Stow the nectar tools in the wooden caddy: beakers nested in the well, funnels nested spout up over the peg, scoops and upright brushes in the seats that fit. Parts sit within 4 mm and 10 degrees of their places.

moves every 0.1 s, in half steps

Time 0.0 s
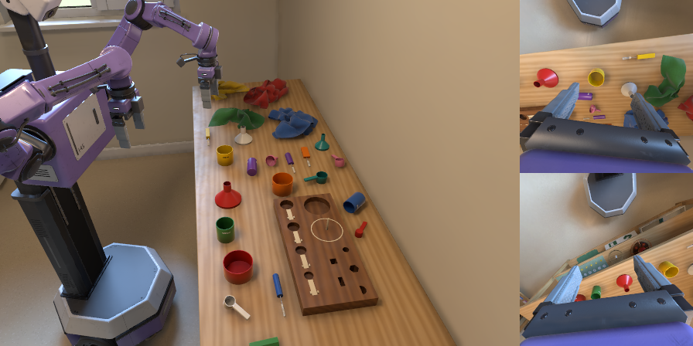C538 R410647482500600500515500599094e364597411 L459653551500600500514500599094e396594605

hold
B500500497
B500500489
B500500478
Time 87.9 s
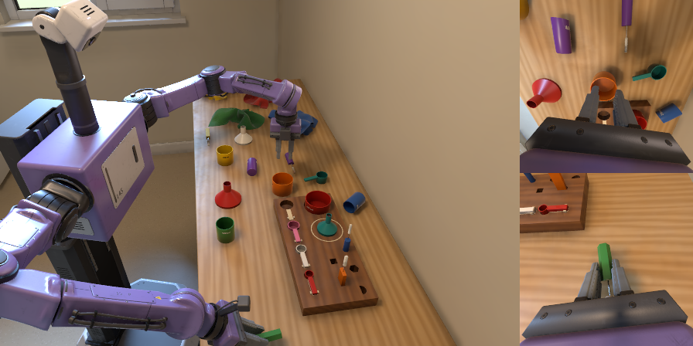C538 R503702360568572515530491405022e396618336 L522682506500600496599500490028e462641565

R558422552444448505500
R566428555441442505500
R568432558438438506500
R570432558437438504500
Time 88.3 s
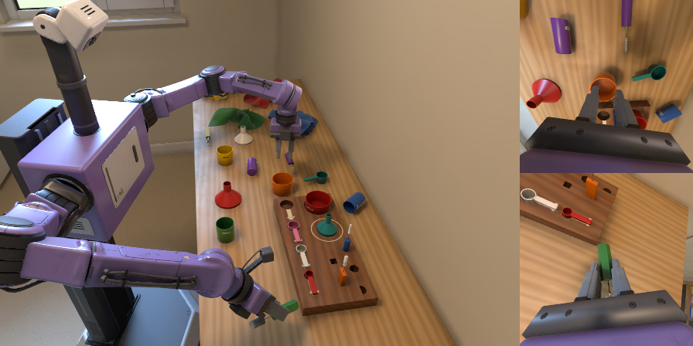C538 R514690369561579510559463428022e406610344 L522683506500600496599500490028e462641565

R570430558437438504500
R570432558437438504500
R570434556437438504500
R570436556437438504500
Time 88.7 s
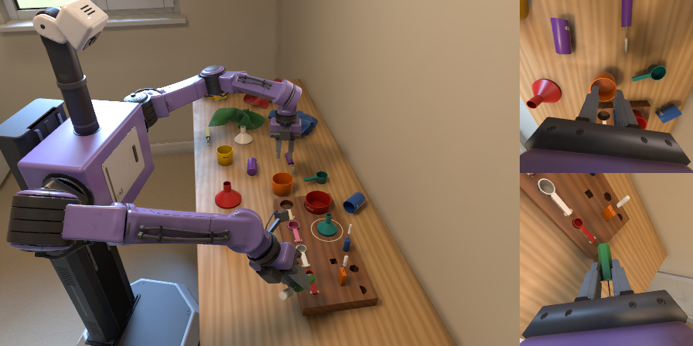C538 R526678379556583501579446471022e418604354 L522683506500600496599500490028e462641565

R570436554435438504500
R572434556435438504500
R572436556435438504500
R572438556437438504500
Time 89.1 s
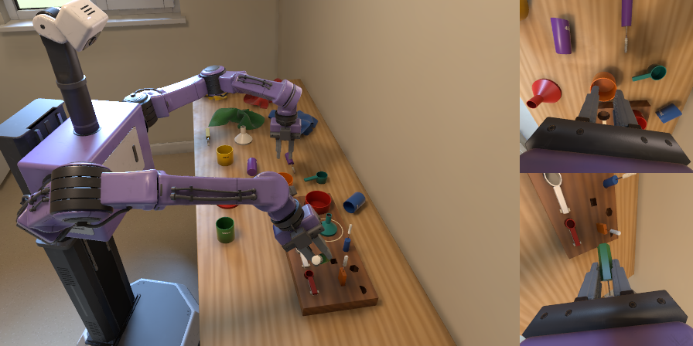C538 R538668388556582490582447522022e429602367 L522683506500600496599500490028e462641565

R572446554437438504500
R572458554437438504500
R574478555435438504500
R574504557435440504500e555534586
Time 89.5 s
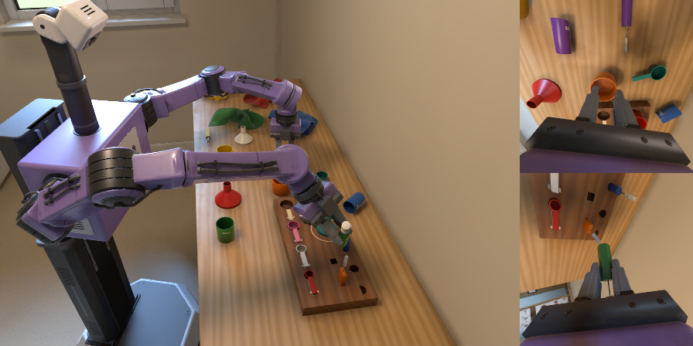C538 R550661398559579480567467566022e438604381 L522683506500600496599500490028e462641565

R572546554437440504500e556550580
R567584551443444503500
R554618539453454503500
R540630529467468501500
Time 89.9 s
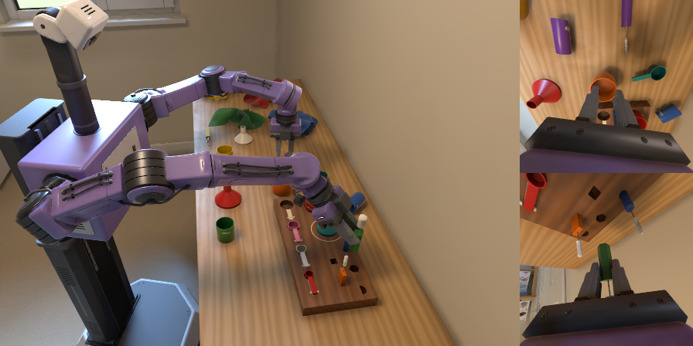C538 R561675406563573475543494590022e447614393 L522683506500600496599500490028e462641565

R524620516480480499500
R513596508488488498500
R504558503
R500528500
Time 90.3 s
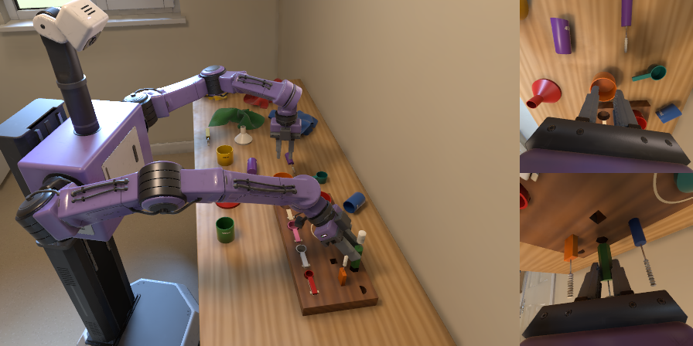C538 R564690408566571474537500593022e452624397 L522683506500600496599500490028e462641565

hold
hold
hold
R500506500
R498512498
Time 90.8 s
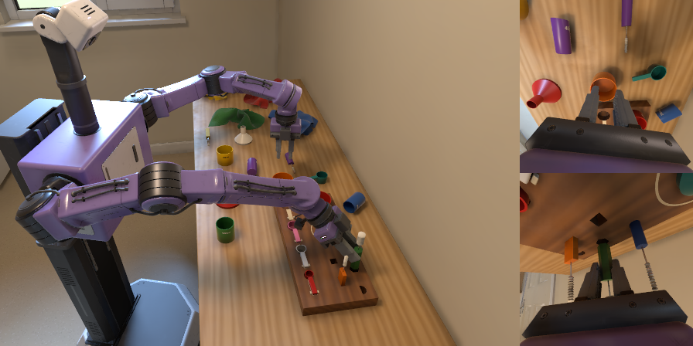C538 R563691408566571474537500593022e452624397 L522683506500600496599500490028e462641565

R498518498
R498520498
R500522500
R500524500
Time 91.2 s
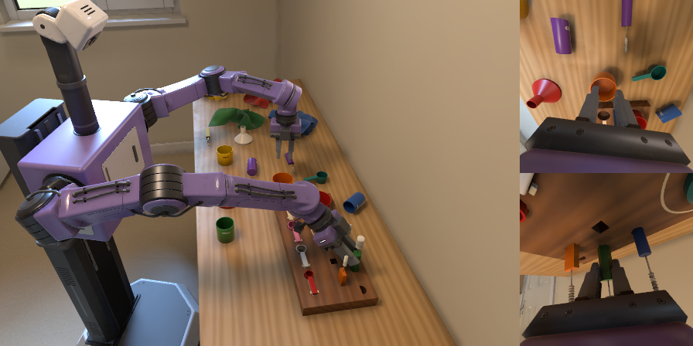C538 R563695408566571474537500593022e453626397 L522683506500600496599500490028e462641565

R500526500
R498526500
R498522500500498500500
R498516500
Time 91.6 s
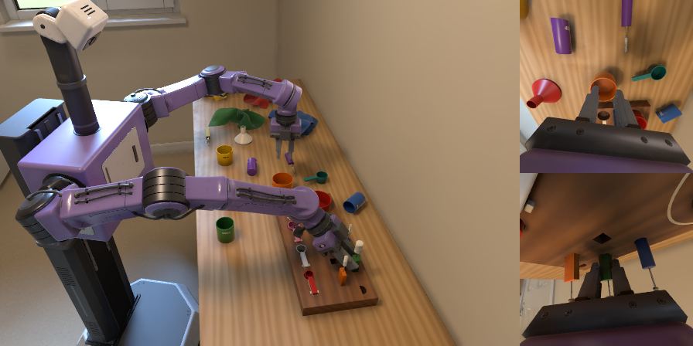C538 R563699408566571474536500593022e453628397 L522683506500600496599500490028e462641565

R500508500
hold
hold
hold
R500500500500500500514
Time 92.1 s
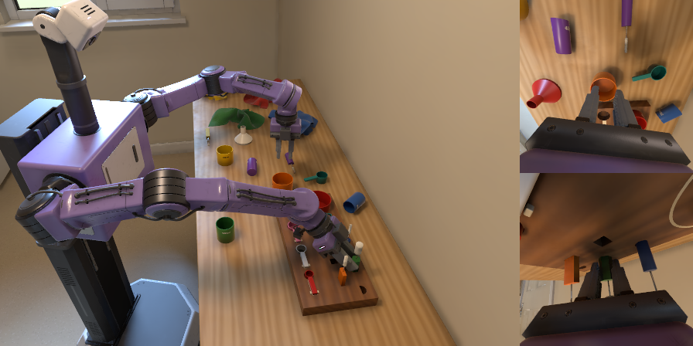C538 R563700408566571474536500593022e453629397 L522683506500600496599500490028e462641565

hold
hold
hold
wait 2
R500474500 L486498524495518503500
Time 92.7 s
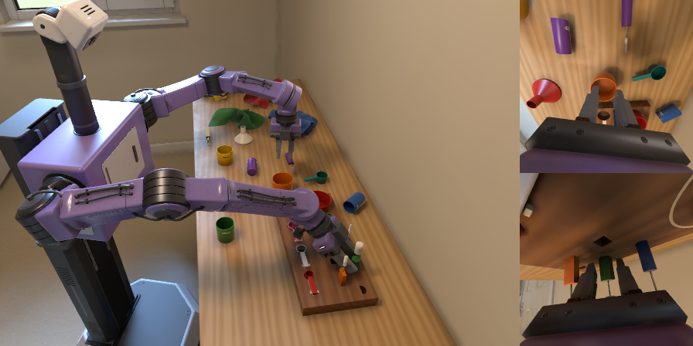C538 R563700408566571474536500593036e453629397 L522683506500600496599500490028e462641565

R500446500 L471498554492536509506
R500410500 L451498589489558516500
R496390501 L438498609487570520500e445522562
R492376497 L432498621484578522500
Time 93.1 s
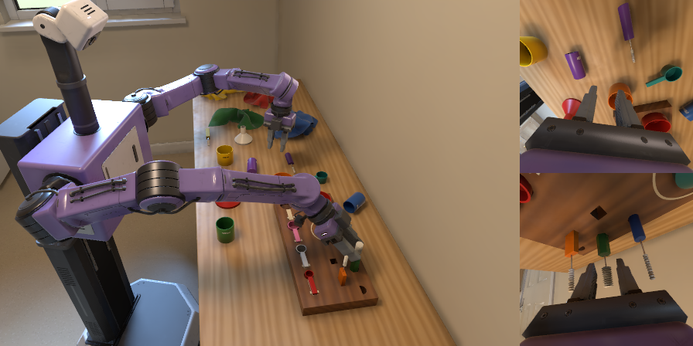C538 R563685408566571474536500593036e451623396 L514682520489599491591506458034e456642573

R484380487e469434489 L429500624484582524500
R458404469 L429502626484584524500
R431432450 L429504628484584524500
R407462434 L430506631484584524500
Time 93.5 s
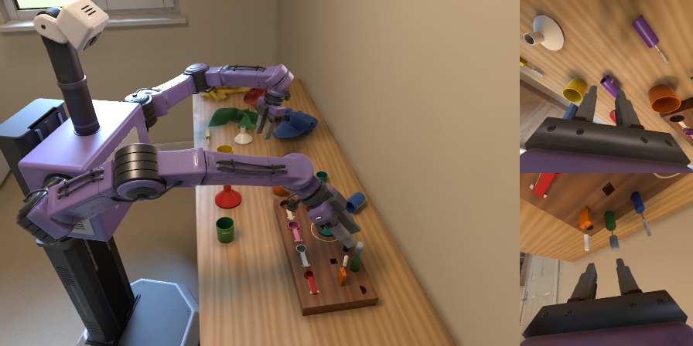C538 R556669402566570475536500593036e445610392 L503683542472596491560510420034e445645582

R396482427 L431508629484584524500e444490532
R398498427 L439510616487576520500e453486525
R406504432 L447512603487566518500e456482521
R422508445 L455512588489556516500e463480514
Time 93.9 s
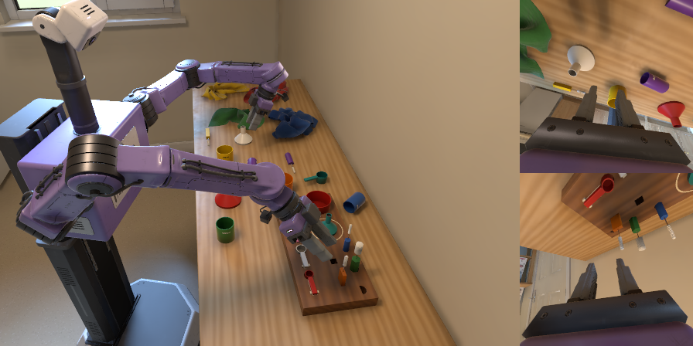C538 R539668391567570475536500593036e431597380 L492684561459591498520507402034e436644587

R438508458 L459512578492550515500e468474511
R461508476 L462514575492548513500e470474509
R482504487 L464520573492546513500e468484511
L469532566494538511500e474500510
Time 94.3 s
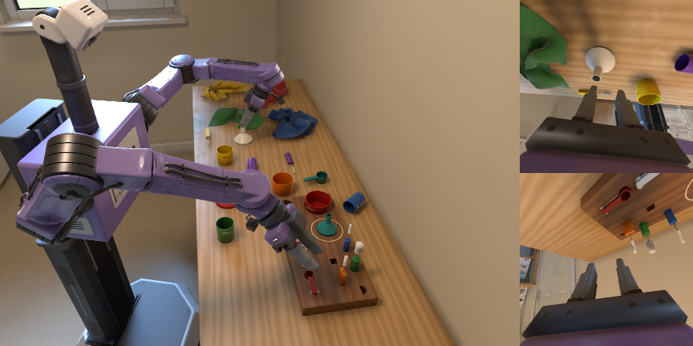C538 R533669386566570475536500593036e425594376 L486687573453588506491502400034e431640590

L475542553496530510500e483508507
L485536530497518506500e491510505
Le493508503
hold
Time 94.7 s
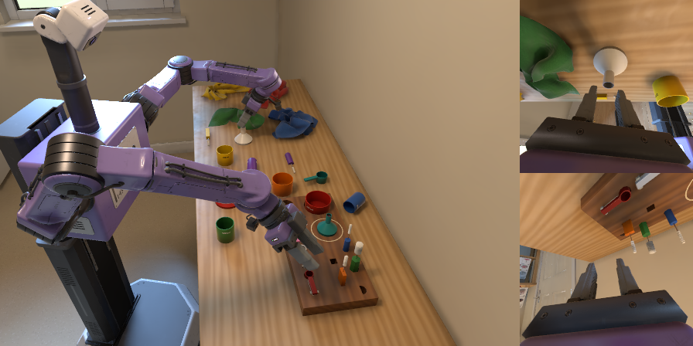C538 R533669386566571474536500593036e425594376 L483692579451587509481499402034e428641591

hold
hold
L502516500
L502530498
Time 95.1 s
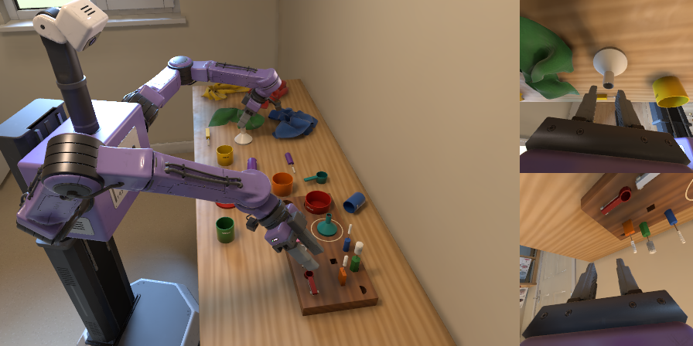C538 R533669386566571474536500593036e425594376 L483693579451587509481500402034e428642591

L502542498500502500500
L500544498
L500538500
L500530500
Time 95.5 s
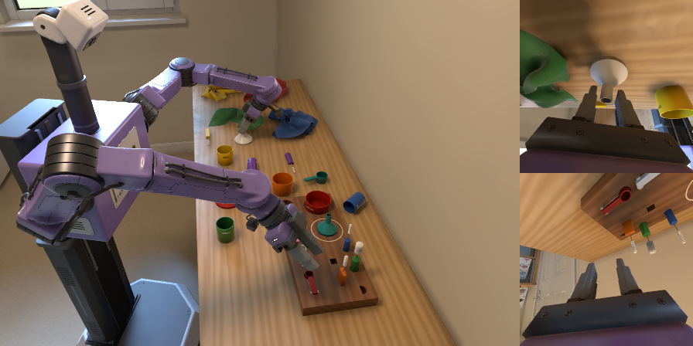C538 R533669386566571474536500593036e425594376 L483701578451586510480500402034e429643591

L500518500
hold
hold
hold
L500500500500500500466
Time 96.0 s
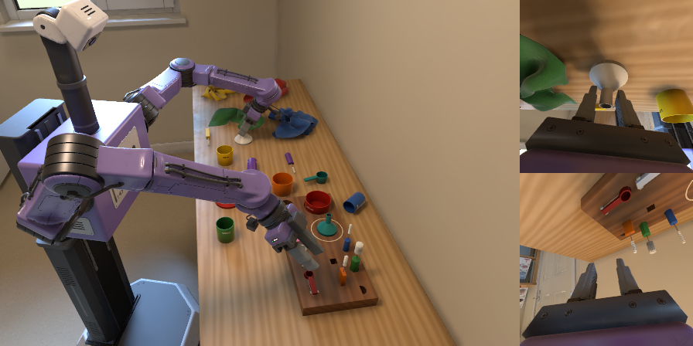C538 R533669386566571474536500593036e425594376 L483702578451587510480500402034e429644591

hold
hold
hold
hold
L500504500500500500500
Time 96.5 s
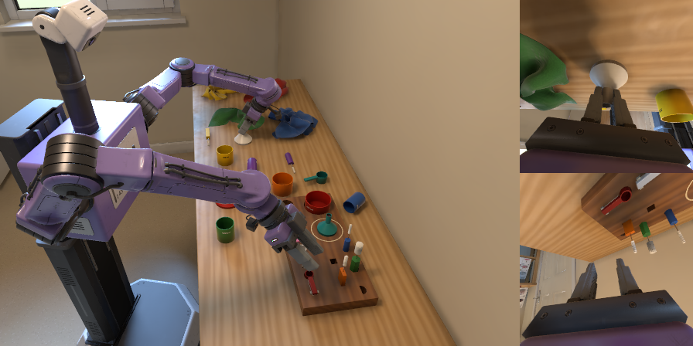C538 R533669386566571475536500593036e425594376 L484702578451587510480500402019e429643590

hold
hold
L506478487500494500500
L513452468500484500500
L530434430500468500500
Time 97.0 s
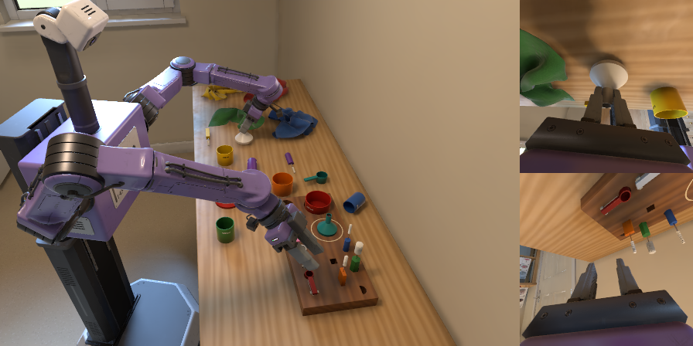C538 R533669387566571474536500593036e425594376 L485698575451587508485500401019e430642590

L543434398500452500500
L555442371500442502500
L561448362498436500500
L566454357498434500500
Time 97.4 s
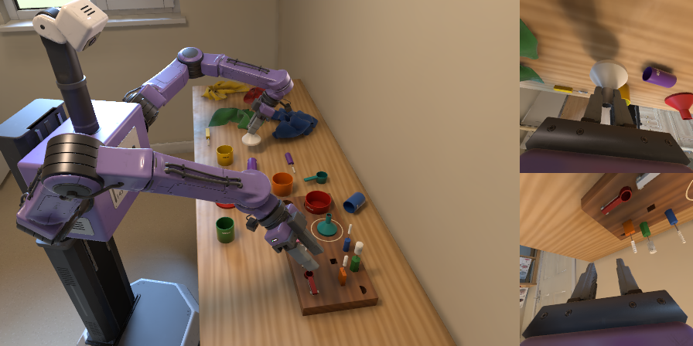C538 R533669386566571474536500593036e425594376 L494688555450586492517501402019e440631583

L566456357498432498500e555460450
L566462355498432500500e551468449
L566466355498432500500e546474451
L568470353498432500500
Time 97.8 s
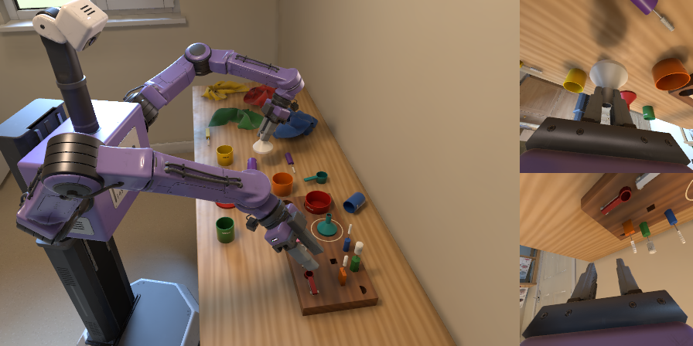C538 R533669386566571474536500593036e425594376 L505681531457586474554501416019e449625574

L570472353498432498500
L572474354498432498500
L572476356498430498500
L572478356498430498500
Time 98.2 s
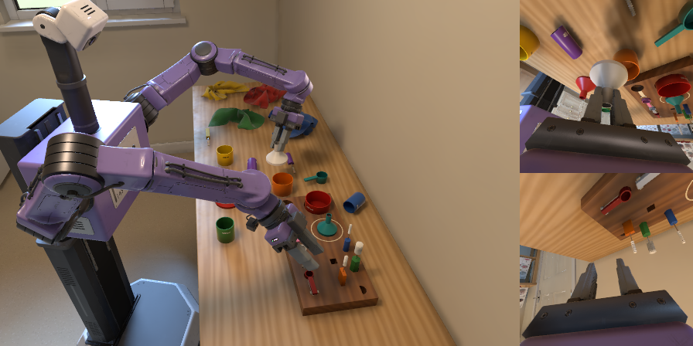C538 R533669386566571474536500593036e425594376 L517677506471587459582501443019e456620564

L574480356498430498500
L574482356498430498500
L576482358498430498500
L576486358500430498500
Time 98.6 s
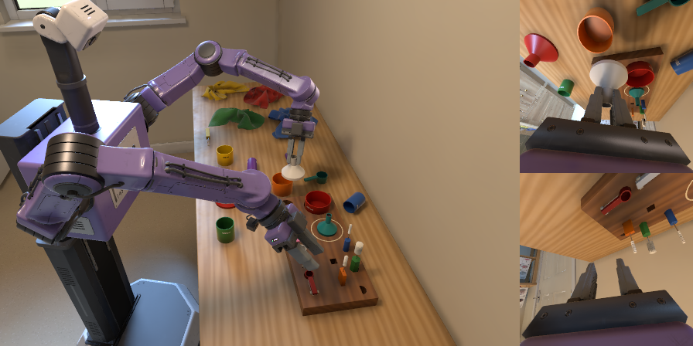C538 R533669386566571474536500593036e425594376 L529674482489587451598501479019e462615552

L575486360500430498500e528484403
L575490360498430498500e525488393
L575490360498432498500e519494384
L572498366499434496500
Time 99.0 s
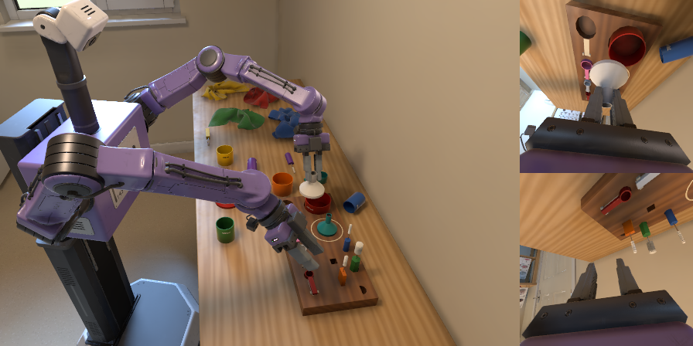C538 R533669386566571474536500593036e425594376 L542672459508587451598501519019e467613534

L567506375501438496500
L553520399499448496500
L538528427498462498500
L522524461498478498500
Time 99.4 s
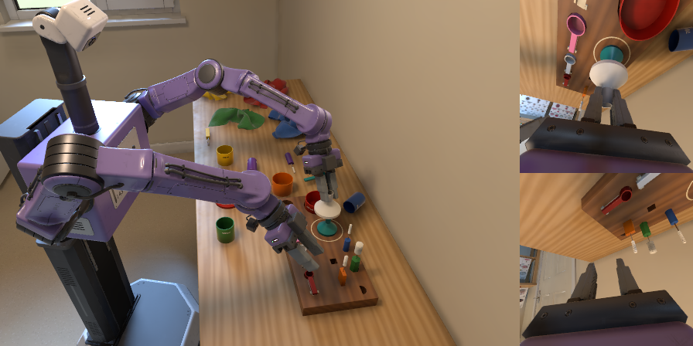C538 R533669386566571475536500593036e425594376 L550675442523587456589500546019e468616514

L513514484
hold
L500500500
hold
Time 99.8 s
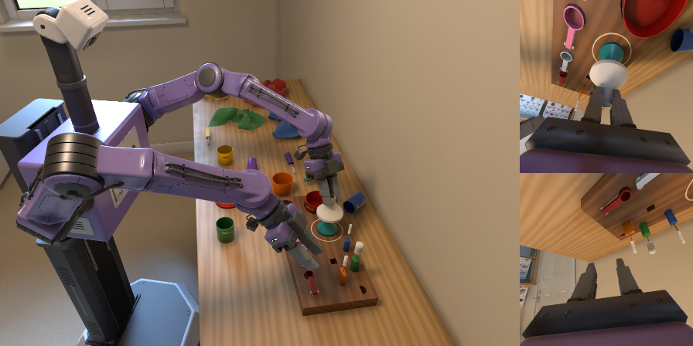C538 R533669386566571474536500593036e425594376 L551676441524586456588500548019e469617512

hold
L502510502502500500500
L501522504502500502500
L501534504
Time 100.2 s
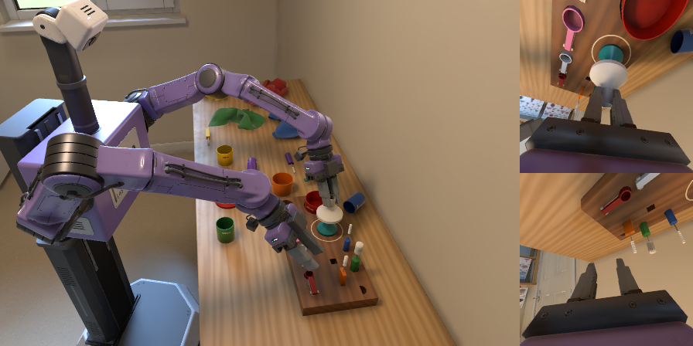C538 R533669386566571475536500593036e425594376 L551678442524587457588500548019e469618511

L502538502
L500540502
L500538502
L500538502
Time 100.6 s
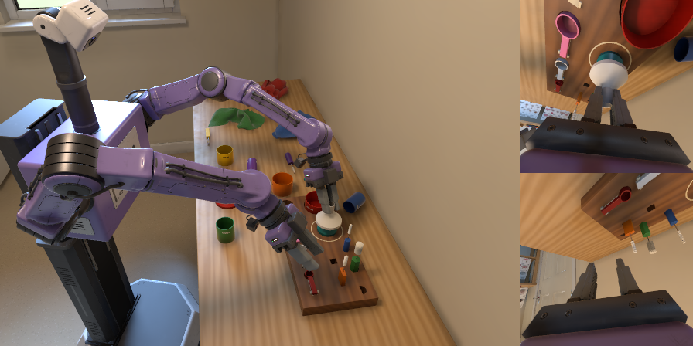C538 R533669386566571475536500593036e425594376 L551685442523587457588500548019e470620511

L500538500
L498538500
L498536500
L498528500
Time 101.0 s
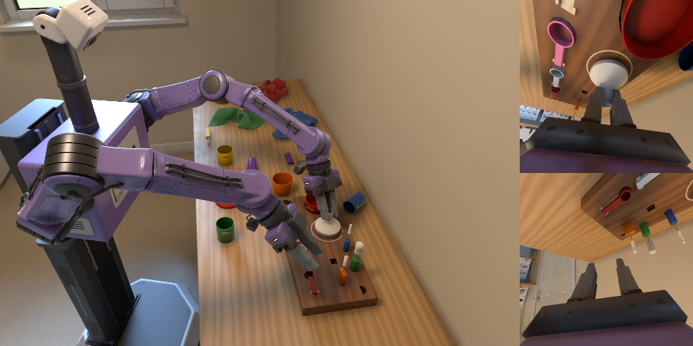C538 R533669386566571475536500593036e425594376 L551691442523587457588500548019e471622511

L500518500
L500508500
hold
hold
hold
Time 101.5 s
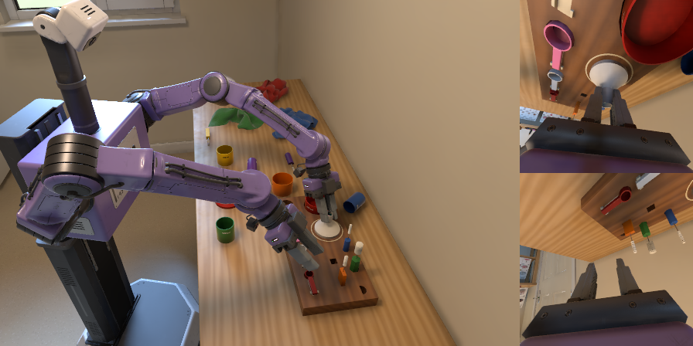C538 R533669386566571475536500593036e425594376 L551693442523587457588500548019e471623511

L500500500502500500514
hold
L500500500
hold
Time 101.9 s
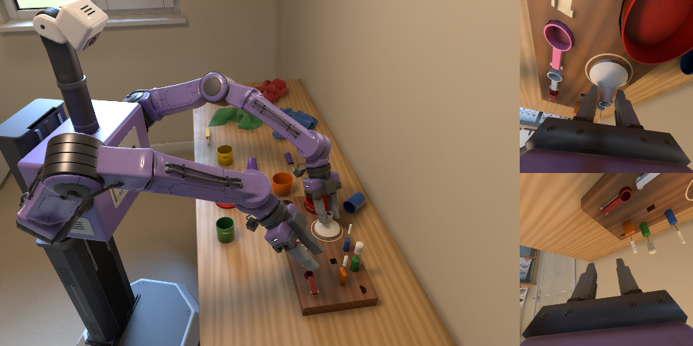C538 R533669386566571475536500593036e425594376 L551693442523587457588500548033e471624511

hold
hold
L500472502
L499444506
L493424531504504501500
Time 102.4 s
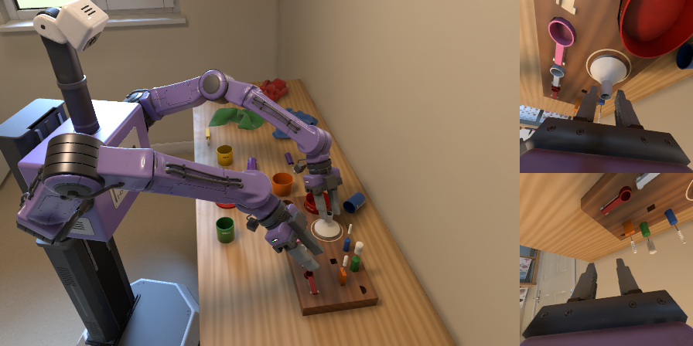C538 R533669386566571475536500593036e425594376 L551688442523587457588500548033e471622511

L486428563510506504505
L478456600514510504500
L476486626517512507500
L471510639519514507500
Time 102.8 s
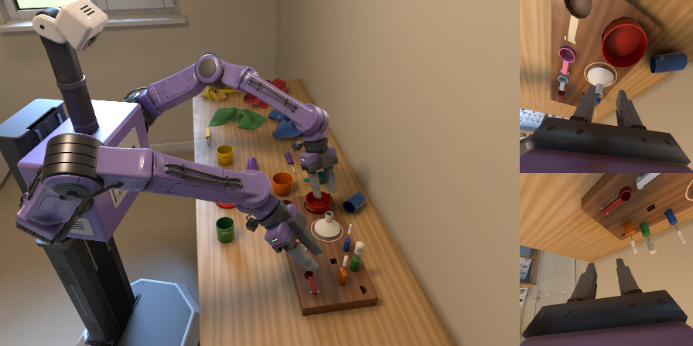C538 R533669386566571475536500593036e425594376 L548681459519591463590498543038e468614520

L471520641519514507500
L469522641519514507500
L469524641519514507500e481488578
L469526641519514507500e482494576
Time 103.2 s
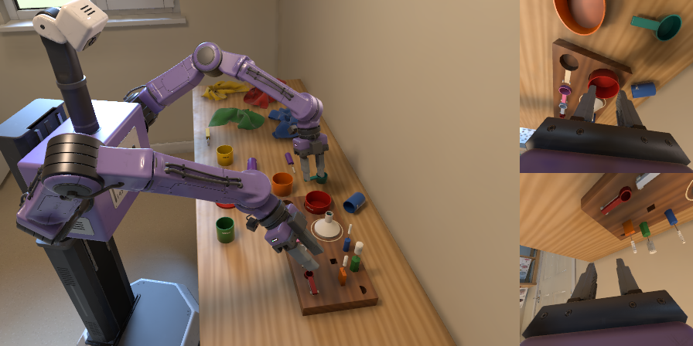C538 R533669386566571475536500593036e425594376 L543684482513595472594497535038e464609533

L471530641521514509500e480500572
L471532641521514509500
L471534641521514507500
L471536639519512507500
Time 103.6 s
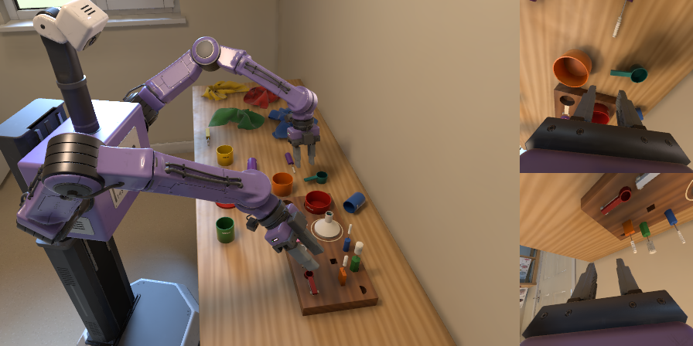C538 R533669386566571475536500593036e425594376 L538689505508598481596498527038e461609545

L469538639519512507500
L472540637519512507500
L472542637519514507500
L473544631519514507500
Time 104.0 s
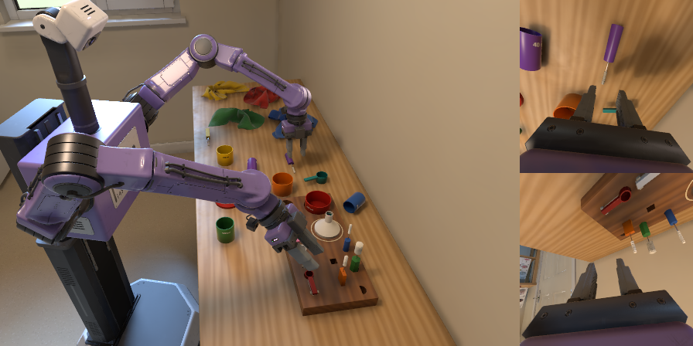C538 R533669386566571475536500593036e425594376 L534696528503600491598499520038e457610554

L474540623517512507500
L477534604515510505500
L483526580512508504500
L490516549e493510519
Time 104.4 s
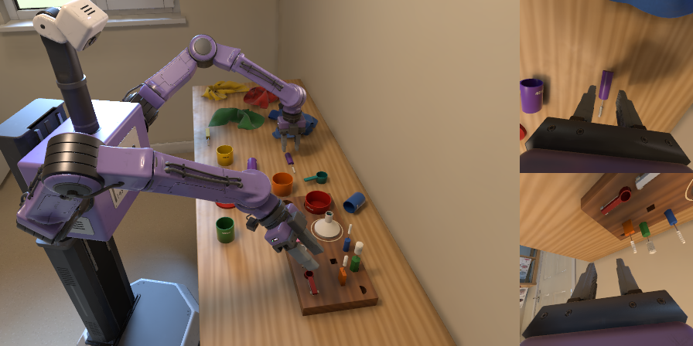C538 R533669386566571475536500593036e425594376 L530702545500600499599500514038e455613560

Le498508510
L499502506502500500500
L500500500
hold
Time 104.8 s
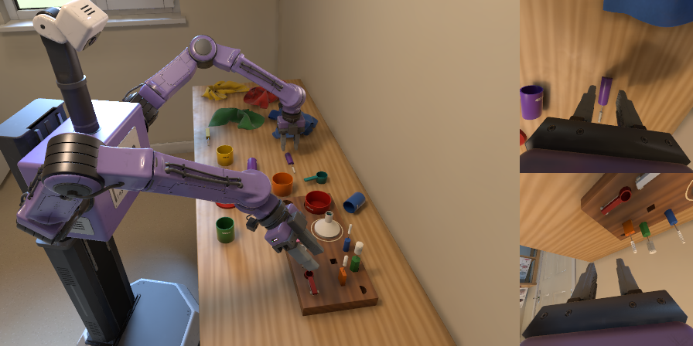C538 R533669386566571475536500593036e425594376 L530702547499600500599501514038e455614562

L500502500
L500516500
L500532498
L498542498
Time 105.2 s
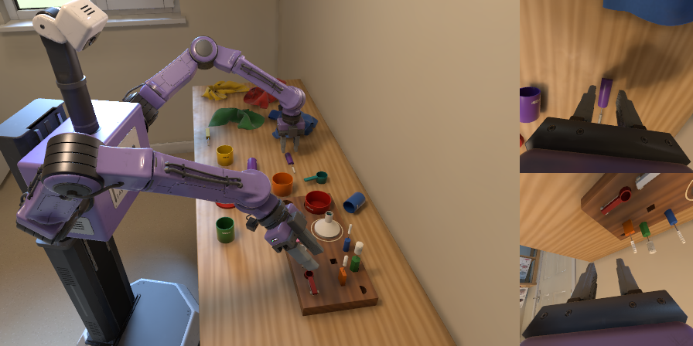C538 R533669386566571474536500593036e425594376 L530706547499600500599501514038e455614561

L498544498
L498536498
L500528500
L500516500
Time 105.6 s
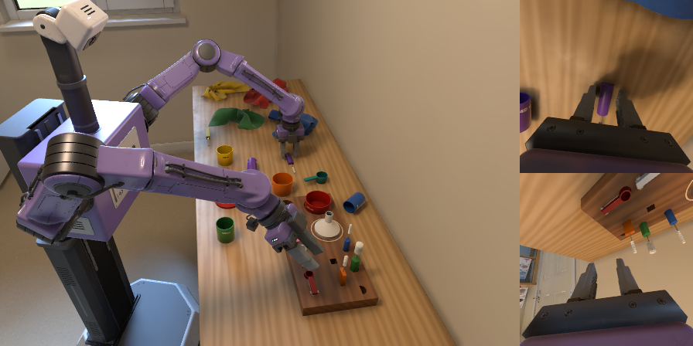C538 R533669386566571474536500593036e425594376 L530712547499600500599501514038e457617561

L500510500
hold
hold
hold
L500500500500500500462
